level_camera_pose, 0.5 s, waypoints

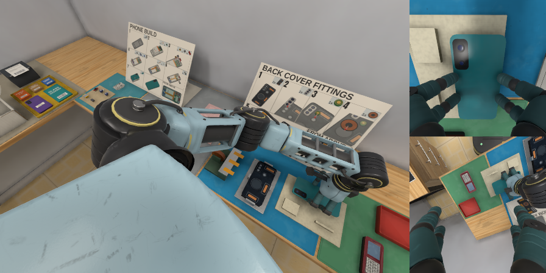R 503 293 48, 0 100 0, -53 0 85, 112, tips 19 -66 131, 19 66 131, -19 66 131, -19 -66 131. L 389 597 163, 0 100 0, 56 0 83, 54, tips 19 35 118, 19 -35 118, -19 -35 118, -19 35 118. Base. Head 58 55. Camera 624, 0 82 57, 100 0 0
R626573262500600500447500585112t500500500i500500500m500500500r500500500 L597649291500600500556500583054t500500500i500500500m500500500r500500500 B500500500 E500500

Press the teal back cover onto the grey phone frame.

R625573262 L578633301500600500573500569039t500495499i500508498m500508498r500491498
